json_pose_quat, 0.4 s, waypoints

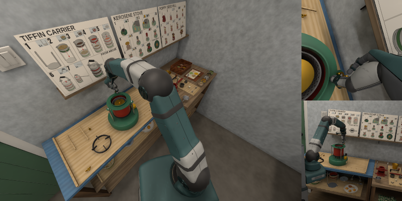R 626 317 251, 17 -33 -93, 49 85 -21, 16, tips 47 26 122, 21 68 126, 7 44 75. Base. Camera 17 161 773, 65 -10 -75, -15 -99 0
{"arm": {"position": [0.626, 0.317, 0.251], "rotation": [0.125, 0.239, 0.953, -0.140], "gripper": 0.016, "thumb": [0.047, 0.026, 0.122], "index": [0.021, 0.068, 0.126], "middle": [0.007, 0.044, 0.075]}, "base": [0.000, 0.000, 0.000]}

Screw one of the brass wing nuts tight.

{"arm": {"rotation": [0.126, 0.240, 0.953, -0.139], "gripper": 0.004, "thumb": [0.045, 0.042, 0.121], "index": [0.022, 0.061, 0.126]}}
